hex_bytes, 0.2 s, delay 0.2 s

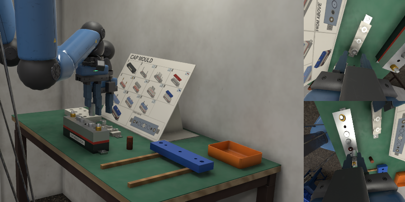R -182 275 1232, 1 100 0, 81 -1 58, 19. L -165 343 1404, 0 100 -1, -67 0 -74, 42. Base. Camera 415, 1 21 98, 100 -4 0

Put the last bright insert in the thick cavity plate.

8027F0859800800800FF78008008008008008008CE800800800
